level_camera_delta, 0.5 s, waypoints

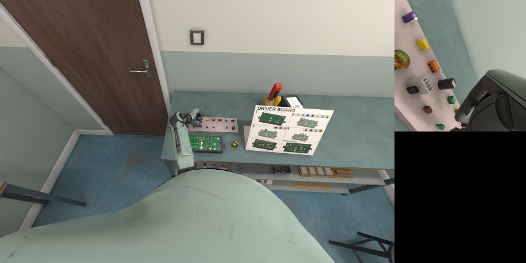R 20 855 615, 57 82 -2, 8 -4 100, 5, tips 20 39 149, 21 73 150, 8 53 89, -13 48 80. Base. Camera 913, 0 84 54, 100 0 0

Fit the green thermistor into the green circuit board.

R499526495500500500499t500501500i500501500m500500500r500500501 B500500500
